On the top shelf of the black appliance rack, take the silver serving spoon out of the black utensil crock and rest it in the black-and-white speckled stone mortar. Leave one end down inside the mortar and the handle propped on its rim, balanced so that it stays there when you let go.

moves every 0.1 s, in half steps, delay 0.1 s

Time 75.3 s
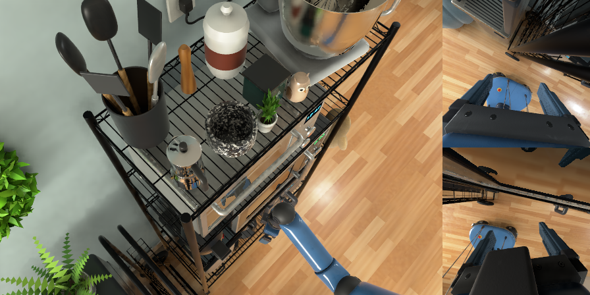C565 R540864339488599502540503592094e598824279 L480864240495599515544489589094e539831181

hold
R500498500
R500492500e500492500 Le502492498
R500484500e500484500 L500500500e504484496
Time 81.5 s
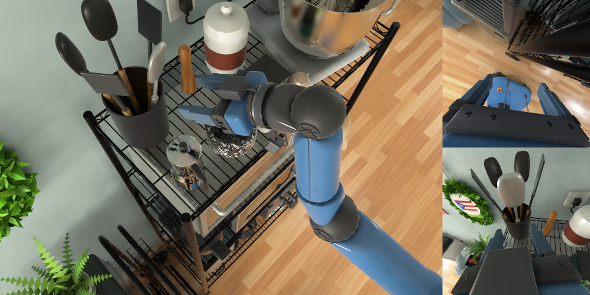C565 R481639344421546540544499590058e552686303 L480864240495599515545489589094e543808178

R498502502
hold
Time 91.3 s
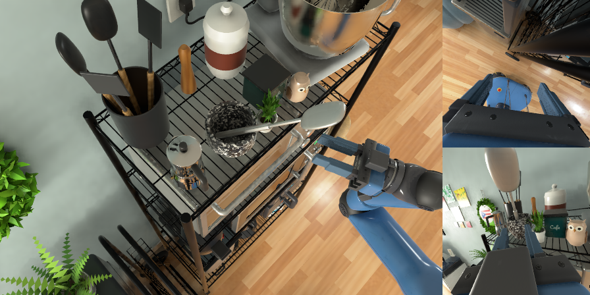C565 R542669332407489535535500594036e589753330 L480864240495599515545489589094e543808178

hold
hold
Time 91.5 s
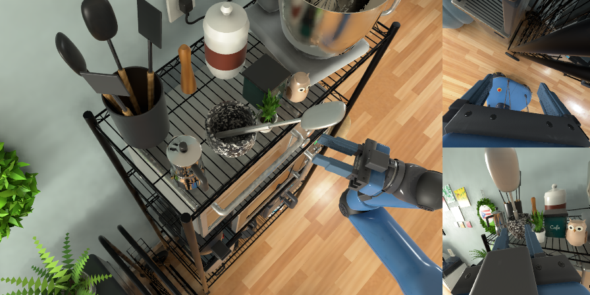C565 R542669332407489535535500594036e589753330 L480864240495599515545489589094e543808178

hold
hold
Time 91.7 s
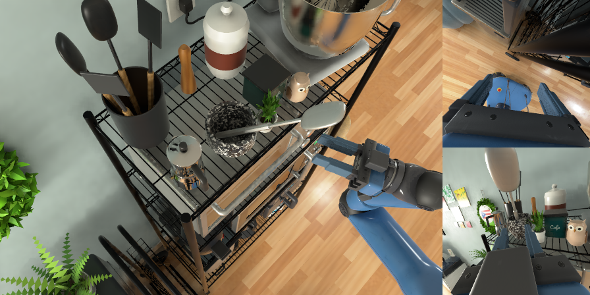C565 R542669332407489535535500594036e589753330 L480864240495599515545489589094e543808178

done
